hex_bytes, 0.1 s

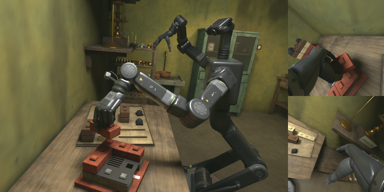R 139 84 1378, 0 100 0, -97 0 23, 96, tips 15 -12 123, 21 106 124, 4 106 125, -13 107 122, -28 104 102. L -124 338 640, 0 100 1, 60 0 80, 33, tips 14 -14 125, 15 -80 126, 6 -45 63, -10 -42 56, -22 -42 51. Base. Camera 1324, 2 31 95, 100 -8 0

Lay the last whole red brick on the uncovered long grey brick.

80080080080080080000080080080080080080080080080080080080080080080070076A8467F181374FCF6800800800800800800800800800800800800800800800800800800
